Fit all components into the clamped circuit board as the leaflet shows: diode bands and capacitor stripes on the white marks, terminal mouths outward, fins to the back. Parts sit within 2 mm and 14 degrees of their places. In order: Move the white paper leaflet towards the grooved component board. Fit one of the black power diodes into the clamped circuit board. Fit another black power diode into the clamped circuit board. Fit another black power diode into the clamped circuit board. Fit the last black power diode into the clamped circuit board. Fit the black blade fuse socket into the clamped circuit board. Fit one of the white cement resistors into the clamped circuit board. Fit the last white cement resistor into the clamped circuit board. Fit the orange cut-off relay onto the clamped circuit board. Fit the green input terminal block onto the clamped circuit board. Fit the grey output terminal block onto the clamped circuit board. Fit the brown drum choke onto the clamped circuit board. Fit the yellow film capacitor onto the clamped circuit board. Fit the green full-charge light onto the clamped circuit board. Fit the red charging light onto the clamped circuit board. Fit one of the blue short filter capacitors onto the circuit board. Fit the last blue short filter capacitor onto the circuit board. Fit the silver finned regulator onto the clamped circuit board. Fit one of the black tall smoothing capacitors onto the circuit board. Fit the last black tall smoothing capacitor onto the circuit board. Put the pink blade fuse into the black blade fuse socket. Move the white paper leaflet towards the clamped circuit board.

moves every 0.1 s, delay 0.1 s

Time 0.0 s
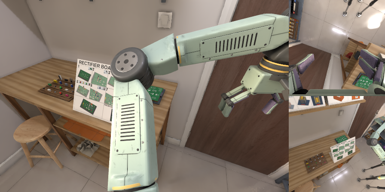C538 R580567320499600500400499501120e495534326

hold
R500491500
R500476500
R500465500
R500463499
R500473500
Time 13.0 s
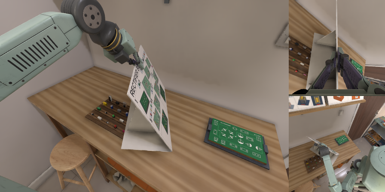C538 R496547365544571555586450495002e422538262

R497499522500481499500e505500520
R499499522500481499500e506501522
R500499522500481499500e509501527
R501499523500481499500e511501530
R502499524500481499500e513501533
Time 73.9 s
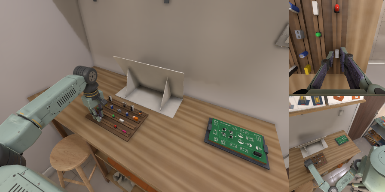C538 R442620365500600500448500415019e418568278

hold
R500500500500500500481
hold
hold
hold
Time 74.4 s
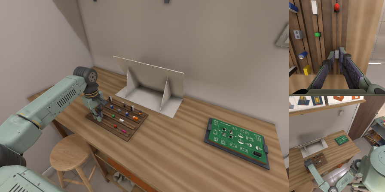C538 R442620364500600500448500415010e418569278

hold
hold
hold
hold
R500490500
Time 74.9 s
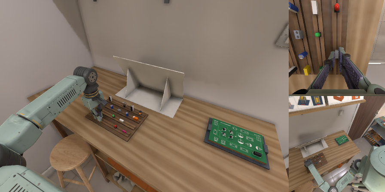C538 R442620364500600500448500415009e418569278

R503481499
R517479495
R533484491
R545491488
R551496487500499499500
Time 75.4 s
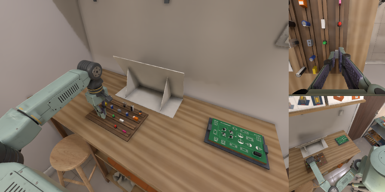C538 R451613362499600500448500415009e419565278

R555499486
R555499485
R554500485
R554500486
R555500486e513498524
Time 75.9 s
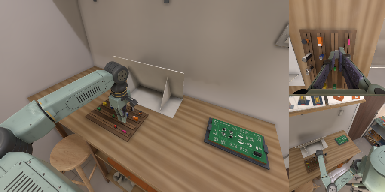C538 R479612354499600500449500414009e421562284

R554500486e515498526
R554500485
R554500485
R553500486
R554500486
